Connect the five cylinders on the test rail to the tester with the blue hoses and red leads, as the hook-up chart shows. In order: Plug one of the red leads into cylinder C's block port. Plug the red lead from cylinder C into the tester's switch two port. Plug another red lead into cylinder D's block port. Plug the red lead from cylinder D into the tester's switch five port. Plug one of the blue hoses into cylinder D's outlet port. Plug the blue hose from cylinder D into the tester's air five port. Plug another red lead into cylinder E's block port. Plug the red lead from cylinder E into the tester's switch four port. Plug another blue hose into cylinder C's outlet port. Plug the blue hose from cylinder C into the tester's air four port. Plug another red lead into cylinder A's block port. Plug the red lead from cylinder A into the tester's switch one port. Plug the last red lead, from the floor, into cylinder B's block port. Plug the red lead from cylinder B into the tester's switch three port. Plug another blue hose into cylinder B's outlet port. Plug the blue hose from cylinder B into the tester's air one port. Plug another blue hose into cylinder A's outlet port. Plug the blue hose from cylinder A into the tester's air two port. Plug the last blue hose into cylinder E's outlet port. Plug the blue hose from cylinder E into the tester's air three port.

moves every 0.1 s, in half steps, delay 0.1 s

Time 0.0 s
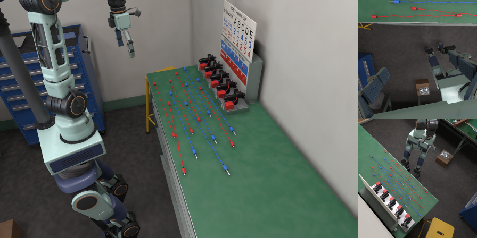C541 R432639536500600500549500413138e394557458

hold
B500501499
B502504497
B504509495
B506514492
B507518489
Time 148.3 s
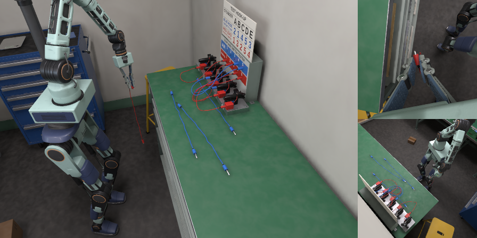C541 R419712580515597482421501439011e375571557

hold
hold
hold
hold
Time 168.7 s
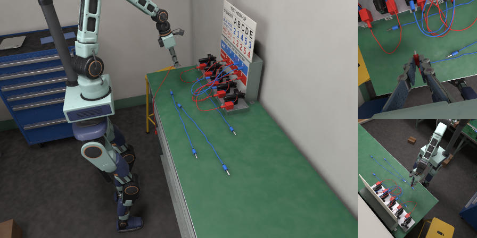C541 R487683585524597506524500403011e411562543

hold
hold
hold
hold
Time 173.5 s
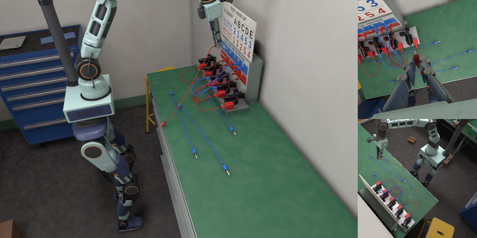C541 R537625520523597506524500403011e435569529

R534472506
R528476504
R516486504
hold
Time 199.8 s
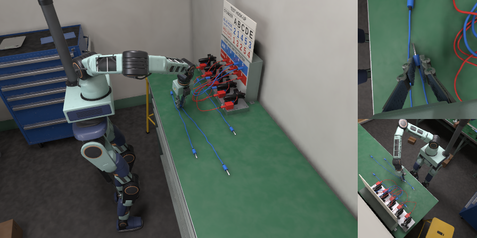C541 R491726544485596525588501548013e455618463

R507444531500522500500
R513448557500542500500
R516456574500552500500e507450547
R517462579500556500500
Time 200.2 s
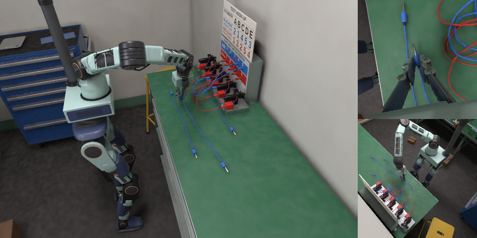C541 R493715550491596527595500532013e454609467

R518464578502558499500
R518466578502558499500
R518466578502558499500
R518466578502558499500e495446589
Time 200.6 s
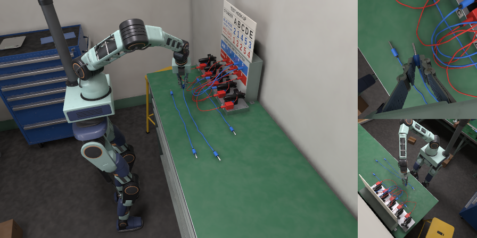C541 R497706569505596528599500483013e455593487

R517466576500558500500
R519466575500558500500
R520466577502558499500
R518466578502560499500
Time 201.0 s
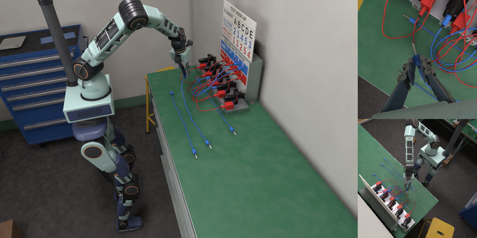C541 R502699586517596524582500443013e453583509

R518464578501560497500e485480595
R518468578501558497500
R522490576499556498500
R529516571499554498500
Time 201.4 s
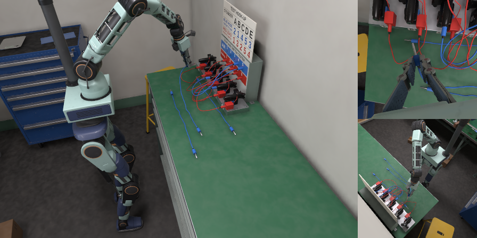C541 R505692601526595516554499416013e451581524

R532556553501538497500
R533586532502522499500
R525582515502512499500
R516556507502506499500e519536521
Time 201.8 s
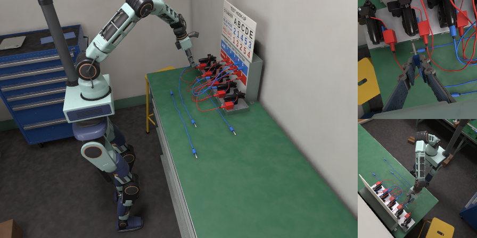C541 R513704614529595507525499403013e457593544

R507528503e510518506
R502508499502500499500e504504500
Re502500499
hold
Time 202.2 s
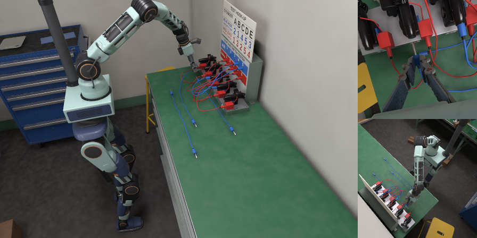C541 R514710615530595507524500403013e458595545

R502500499
R507498500500502500500
R512498500
R514500501
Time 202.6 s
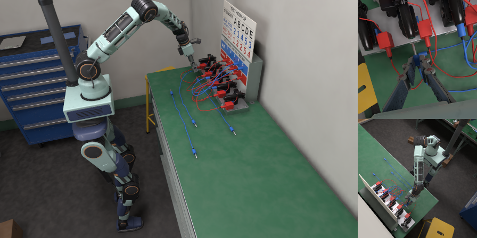C541 R515709615530595507523500403013e459596545

R513502502
R511500503
R509498504
hold
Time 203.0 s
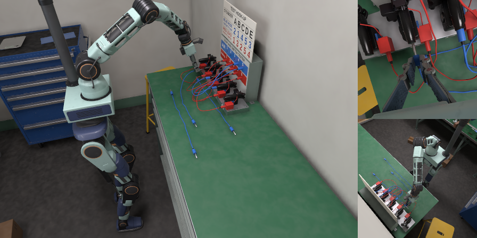C541 R517709615530595507523500403013e460597545

R504500500
R502500499
hold
hold
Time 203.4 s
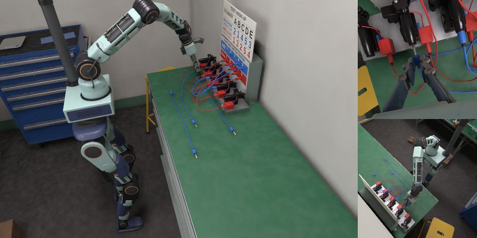C541 R518709615530595507523500403013e460597545

R507500500
R515500502
R521500504
R523500503
R525498504
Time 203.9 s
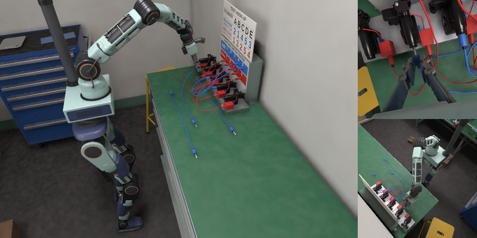C541 R520709616530595507523500403013e461599546

R525498504
R531498505
R534500506
R527500503
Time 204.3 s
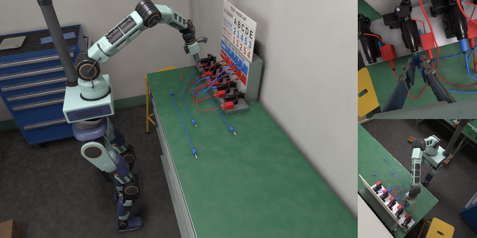C541 R524709617529596506523500403013e463602546

R520500502
hold
hold
R506500499
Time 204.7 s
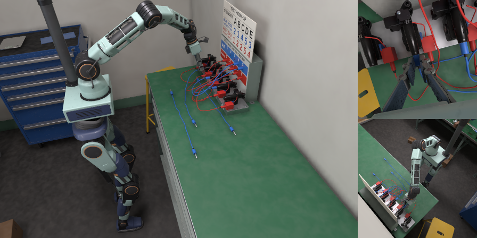C541 R524709617528596506523500403013e463603547

R496502498
R493502497
R493500497
hold
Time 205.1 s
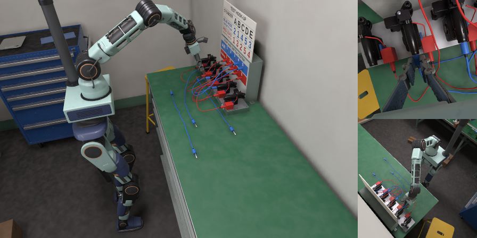C541 R524709617531595507523500403013e462601546

hold
R499498498500500500500
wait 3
R500500500
hold
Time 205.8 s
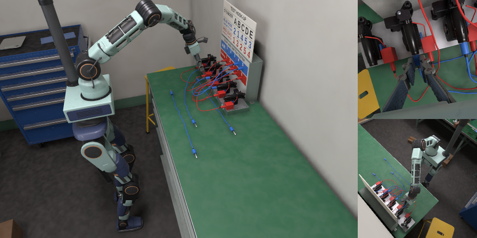C541 R524709617530595507523500403013e462601546

hold
hold
R500500500500500500510
R500500500500500500507
hold
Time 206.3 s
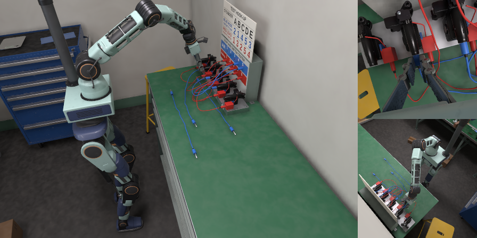C541 R524709617530595507523500403013e462601546

hold
hold
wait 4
R497500499498500501500
hold
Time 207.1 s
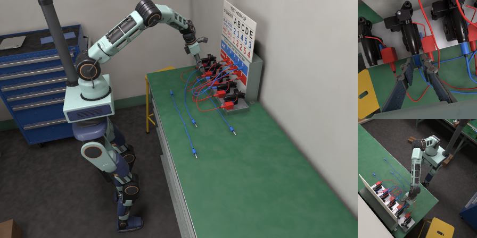C541 R524709617530595507523500403021e462601547

hold
R500500500
R500500500500500500496
R492488498
R480468493501502497500
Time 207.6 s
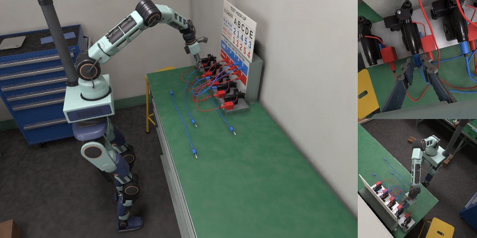C541 R524709617530595507523499403021e461600546

R465446477504512491510
R451432452504524484500
R454444423501536483500
R467472394498546489500e438434481
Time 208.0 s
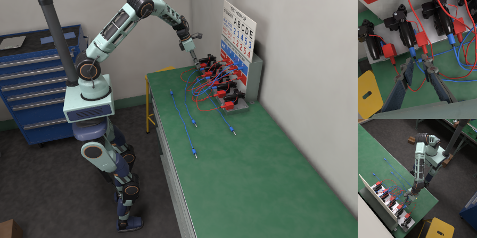C541 R517699611537593506515500401027e452587544

R482502376498552497490e462462479
R492518370499552498500e478476478
R493524371498550501500
R493524371498550501500
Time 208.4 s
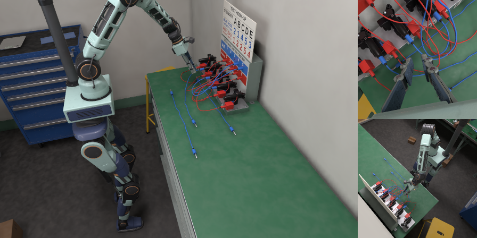C541 R511697583542590490474501403021e441575538

R494524373498550501500
R494524373498552501500
R494524373498550501500
R493524374498548501500e513502471
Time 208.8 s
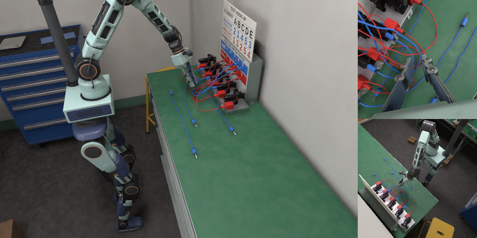C541 R509703555535590475440501420021e440574535

R492524372498550501500
R494524376500550500500
R493524379500548500500
R494526387498544501500
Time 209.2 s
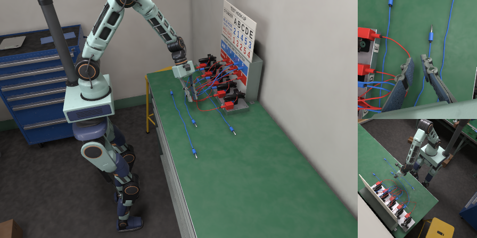C541 R507708527523590464415501448021e444575528

R494532413498534501500
R498536454500518500500
R500526484
R499512498
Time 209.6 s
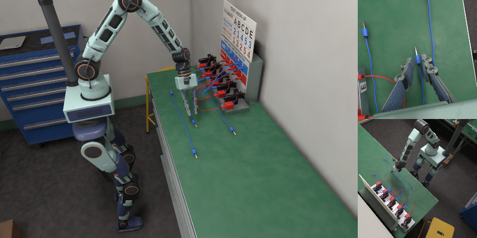C541 R506715511515591460406501467021e449579526

hold
hold
R503502501
R507522500498502501500e519518500
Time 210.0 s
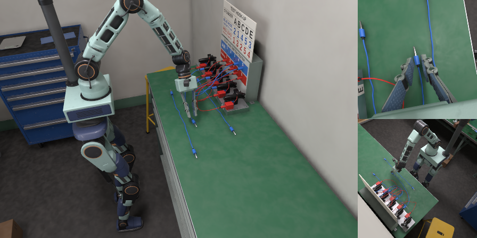C541 R506716512515591460406501467021e449580526

R511542503498504501500e534534506
R508546502
R504534502
R500518500
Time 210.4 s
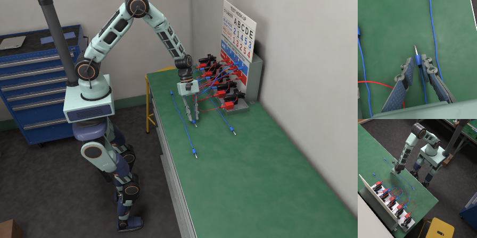C541 R508724512514590459405500468021e456586528

hold
R500500500
R500500500500500500480
hold
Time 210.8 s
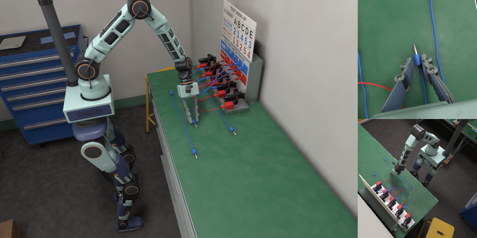C541 R508725512514590459405500468018e456586528

hold
hold
hold
hold
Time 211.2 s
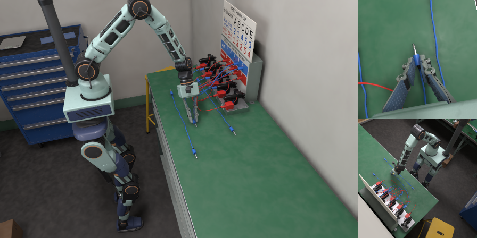C541 R508725512514590459405500468014e456586528

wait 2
R499478505
R497456518500498500500
R501440548500484500500
R507434578500468500500
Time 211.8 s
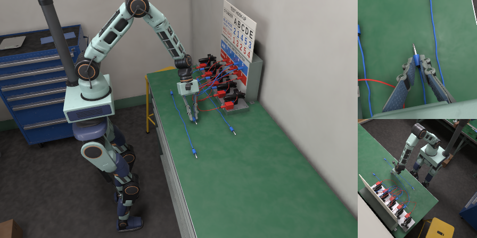C541 R508721514514590460405501468014e453583528

R510434599498458501500
R512440607498452501500e463472513
R514444613500448500500e467476508
R514444610500448500500e471480506
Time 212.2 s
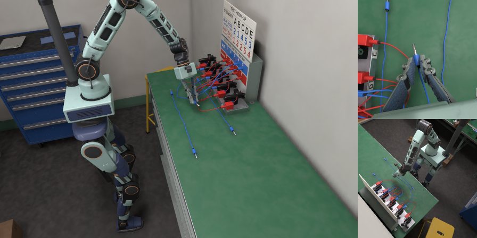C541 R510706534526590465419500441014e444576531

R515442615500448500500e473482505
R515442615500448500500
R514444610502448499500
R514444613502448499500
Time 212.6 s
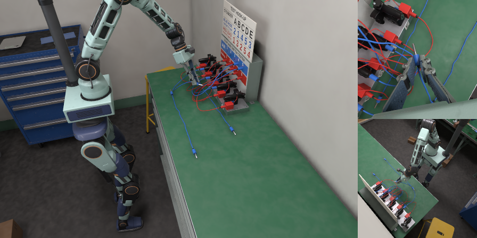C541 R513692562538590479453499412014e437571533

R515444615502448499500
R519448614500448500500
R533456611500452500500
R548466609502454499500e548534506
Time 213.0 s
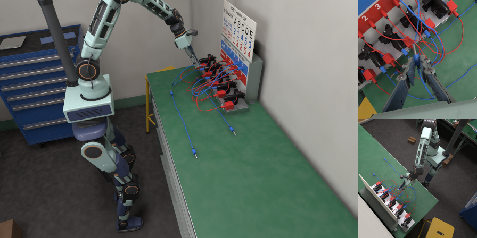C541 R517680586544590495490499401014e439573534

R569486601503460501500
R588502585502468499500
R594514572502476499500
R591518560501484497500
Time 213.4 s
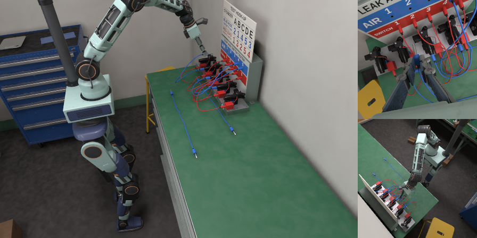C541 R531677605542590506515499401014e450583537

R574518538502490496500
R551514519
R524506505
hold
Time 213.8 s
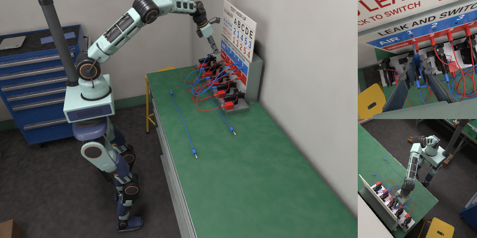C541 R547681614542590510523500403014e460597544

R502502499
hold
hold
R499500498
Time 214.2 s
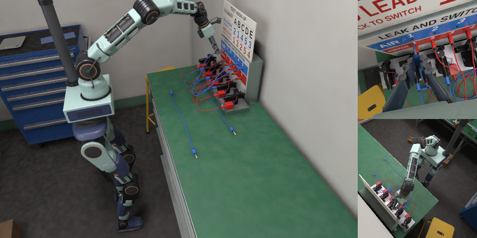C541 R548681614543590510523500403014e460597544

hold
hold
hold
R505498501499500503500
